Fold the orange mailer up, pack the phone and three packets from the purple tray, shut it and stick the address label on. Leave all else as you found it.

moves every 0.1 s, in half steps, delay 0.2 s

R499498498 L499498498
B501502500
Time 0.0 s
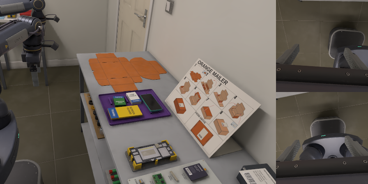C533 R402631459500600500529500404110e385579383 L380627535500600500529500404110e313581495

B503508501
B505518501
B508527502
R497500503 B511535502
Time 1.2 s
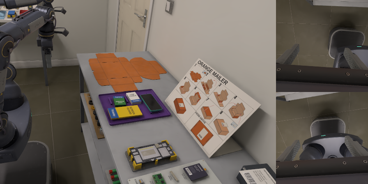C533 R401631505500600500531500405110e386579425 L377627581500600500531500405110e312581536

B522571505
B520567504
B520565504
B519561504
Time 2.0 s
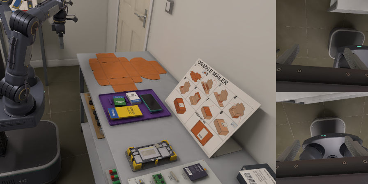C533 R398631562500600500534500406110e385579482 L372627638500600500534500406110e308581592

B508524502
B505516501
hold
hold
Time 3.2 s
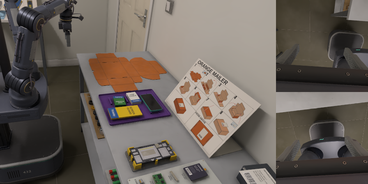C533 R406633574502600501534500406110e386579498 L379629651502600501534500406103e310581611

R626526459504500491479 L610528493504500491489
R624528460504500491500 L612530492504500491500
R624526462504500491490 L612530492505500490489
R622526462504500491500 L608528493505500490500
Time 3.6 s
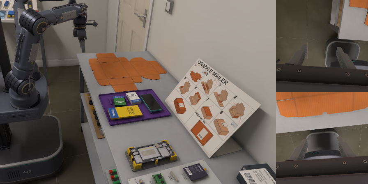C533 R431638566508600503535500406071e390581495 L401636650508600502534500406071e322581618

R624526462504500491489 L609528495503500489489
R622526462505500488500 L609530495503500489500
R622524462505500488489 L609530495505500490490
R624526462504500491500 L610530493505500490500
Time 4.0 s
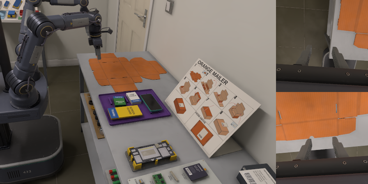C533 R457644558514599505535500406050e397583495 L424642649514599505535500406049e338584624

R622526462504500491490 L609528495503500489489
R622526462504500491500 L609528495503500489500
R620524463503500489489 L607528496505498490489
R624526462503500489500 L610530493505500490500
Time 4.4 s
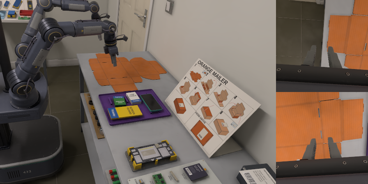C533 R479649551519598507535500406029e407589497 L444648648520598507534500406028e355590627

R624526462505500490491 L611530495505500490491
R620524463505500490500 L607528496503500489500
R618524463504500491493 L605528496503500489493
R600520471502500491500 L587522498504500491500
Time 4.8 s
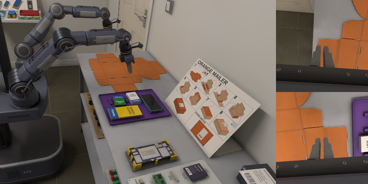C533 R505655543526596510535500406007e420599500 L466654646526596510535500406007e374600626

R583518476502500491500 L568518497504500493500
R552508485 L541508498
R521504494
L501498502
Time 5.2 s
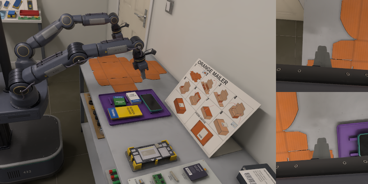C533 R526659536531594511535500406000e434617505 L485659645531594511535500406000e391614622

hold
hold
hold
hold
R496498499 L496498499
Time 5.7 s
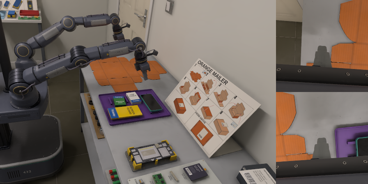C533 R529660535532594512535500406000e437622507 L488660645532594512535500406000e393617620

R494498500 L495496497
hold
R496498499 L496498499
hold
hold
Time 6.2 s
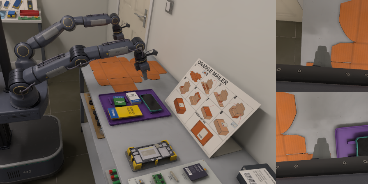C533 R529660535532594512535500406000e436621507 L487660645532594512535500406000e393616620

R487518500 L487518500
R480538502 L477538500500498500500
R471552502502498499500 L469552501
R470554503 L467552501
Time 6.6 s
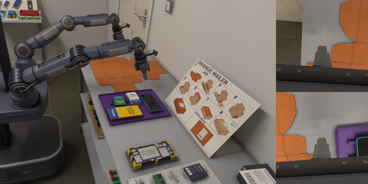C533 R529660535532594512535500406000e436619506 L487660645532594512535500406000e392615621

R460546499 L458546498
R446532495 L446534495
R432514489 L434518488e444460516
R425502486 L425504486e437456514
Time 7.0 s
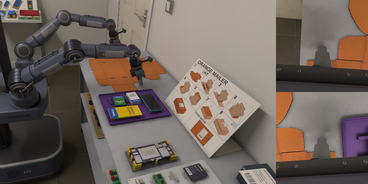C533 R522672536532594513536500407000e431610500 L480672645532594512536500407000e384609625

R418502484 L416502485
R418504482 L416502483
R418504482 L418502482
R418504484 L420502484
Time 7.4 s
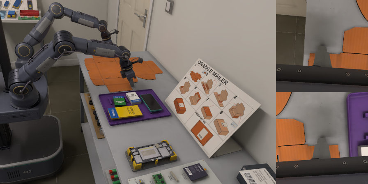C533 R510673534533594513536500407000e420599493 L468673644533593513536500407000e371599628

R418504484 L420502484
R418504484 L420502484
R414504483 L416502485
R416504483 L421502486
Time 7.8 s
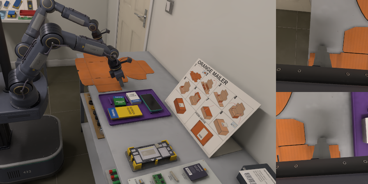C533 R495673531533593513536500407000e409590487 L452674641533594513536500407000e357591627

R421504486 L425502484
R433504486 L436502487
R458504491 L460502493
L480502497
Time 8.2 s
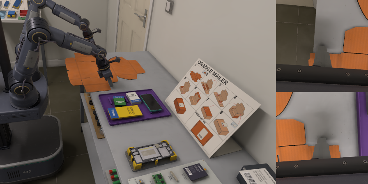C533 R477673528534593513536500407000e398585482 L435674637532594512536500407000e345586625

hold
hold
R504496499 L504480491501504502500
R510490499 L512460478500512500513
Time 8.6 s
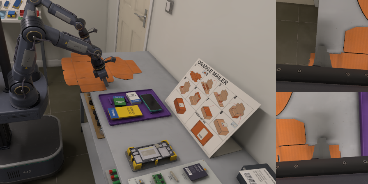C533 R472673527533594513536500407000e395584480 L430674637533594512536500407000e340584624

R517484501506500507500 L516458447499532498500
R516484506512498513500 L511478422499552498524
R512492507518496520500 L505492405497564497500
R505498509523494522500 L502496401496568495531
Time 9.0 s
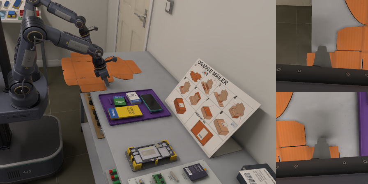C533 R473673527532594513536501407000e396584480 L431669634533594511530500405000e339584623

R503500510523494522500 L499498404499566496500
R501500512523494522500 L499498402499566496513
R501502512523494522500 L499500402497566497500
R501500510525496522500 L499500402497566497511
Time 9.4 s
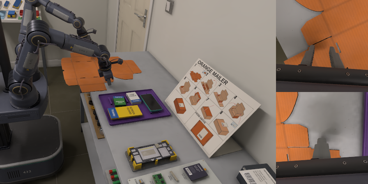C533 R476671529516595529537521410000e401587478 L432667612536593492480499402036e338584623

R500500508525496522500 L497500405497564497500
R501500510523494522500 L495500406499564496512
R501500510523494522500 L495500406498566494500
R501498510523494522500 L496502407496564495506e553524518
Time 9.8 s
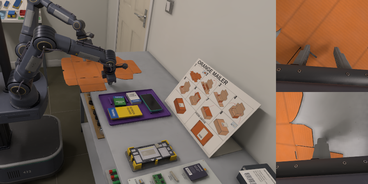C533 R476672531502590543536539415000e408592476 L432667595531592477443499418058e343586625

R500498508523496522500 L494510423497554497500
R502498508523496522500 L494522443498540499500
R502498506518496520500 L497528470499522498500
R499498504515496514500 L499530488
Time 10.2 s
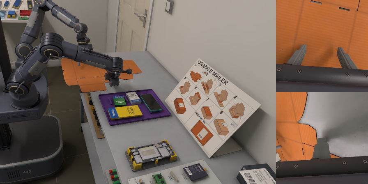C533 R477672533486581557531558425000e416598475 L431668575520591463412500452076e353590628

L498518499502500493500
R499498502 L496508501506500486500
R499498502500500500500 L496508501509500481500
L496508501509500481500
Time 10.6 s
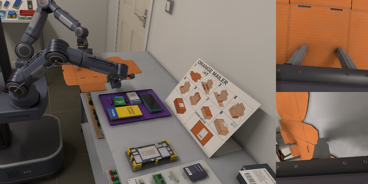C533 R477671534475571566525570434000e421603473 L430673570516591461406501465076e357591628

L496508501509498481500
R499500502 L496508501509498481500
R492500515 L498508501
R486500531
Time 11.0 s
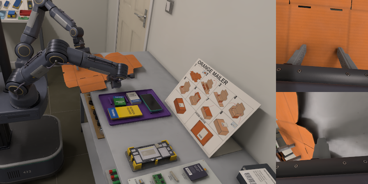C533 R477671534475571566525571434000e421603474 L430672570529589466408517465075e351588626

R484496538 L498510501500500500500
R485492536
R488484531 L499512502498500507500
R487476535 L501512502494500514500
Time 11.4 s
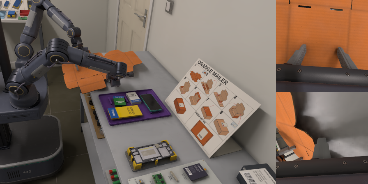C533 R475672539475571566525571434000e421603475 L430672570534588467409522466075e349587625

R484466544493500498500 L501514502493500519500
R480458547486500494500 L501514502493498519500
R474460555479498492500 L501514502493498519500
R474472560476500490500 L501514502492498517500
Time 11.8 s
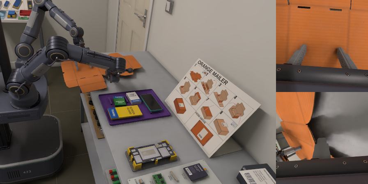C533 R474669544475571566525570434000e419600478 L430672570527590465407514465075e352589627

R472488562476500490500 L498512501497498511500
R473508558476500490500
R474528555476500490500
R478540546476500490500
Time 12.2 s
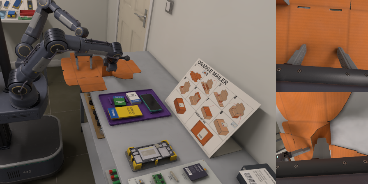C533 R469662557480583553529556423000e416595486 L430673570515590460406500465075e357592628

R484544532481500493500
R490536515486500494500
R495522506
hold
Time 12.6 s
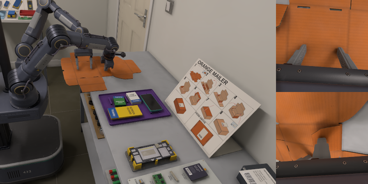C533 R465668566485591540532542415000e415595496 L430673570515591460406500465075e357592628

R498504501500500500500
hold
R498500501
R501476496510498505500
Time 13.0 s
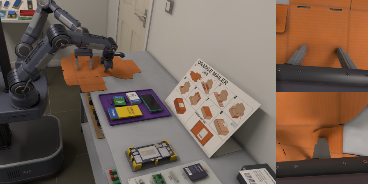C533 R464672568487593535533537413000e415595498 L430673570515591460406500465075e357592628

R501448489517494508500 L498508501
R495420476520488505500 L497498497500496500500
R477416471518482497500 L498486494500494500491
R446446464505468482500 L508480498
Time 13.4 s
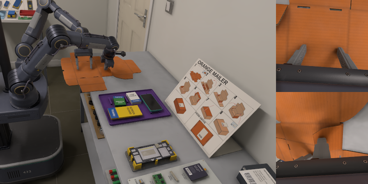C533 R464665566483590541534544417000e415594495 L430673570515591460406500465075e357592628

R415490460492454467500 L521482506502496499476
R403514460486446460500 L534492515500498500500
R403518460486446458500 L540496517500500500487
R403518462486446458500 L541498519
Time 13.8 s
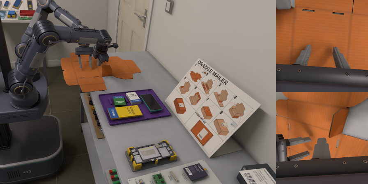C533 R452657559487591538560538430000e405588486 L433670570516591461407500462051e357591627

R401516460484446459500 L536500517
R405516461484448459500 L519508509
R403516462485446456500 L507516504
R406514463486446458500 L500520500
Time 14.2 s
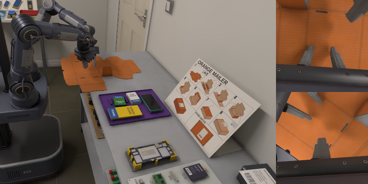C533 R432661551503597526590509457000e388582477 L441670573516591461407500463040e363594628

R404514463484446459500 L500520500
R407514467484448461500 L498512499
R408518469486448460500
R415536473486450460500
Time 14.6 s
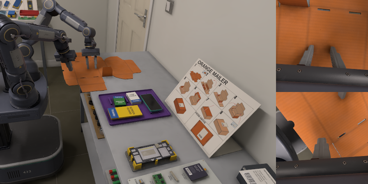C533 R413664544523595520597477494000e372581466 L442673574516591461407500463040e365596629

R435560484487456464500
R476586505489472478500
R513594523496488493500
R538550531
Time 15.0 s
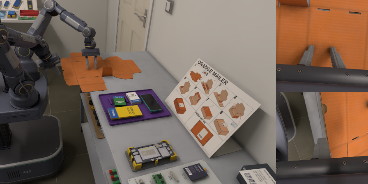C533 R398673540542588522584453528000e364584459 L442673574516591461407500463040e365596629

R547492526
R536446517504500501500
R522428510509500504500
R522420510519500507500
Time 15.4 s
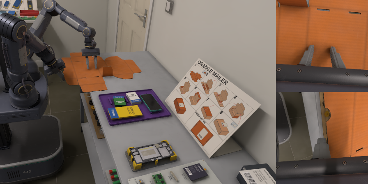C533 R405680545541588522583454531000e377580471 L442673574516591461407501462039e365596629

R529424512529500512500
R540432517533500513500
R555446524532502511500
R567468528521502508500 L496512499
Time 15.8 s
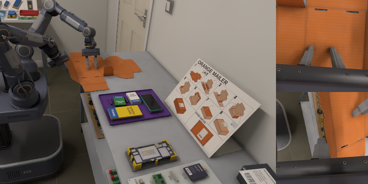C533 R409668547537587532585454526000e365583461 L442672574516590461407500462039e365596629

R573486529511502503500
R569506528
R557518523
R538526516
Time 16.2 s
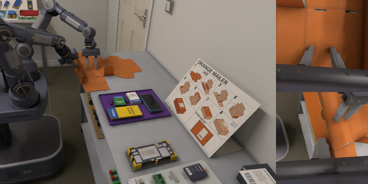C533 R423661552531584545588457519000e367582463 L442673574516590460407500462039e365596629

R523526508
R509516502502500499500
hold
hold
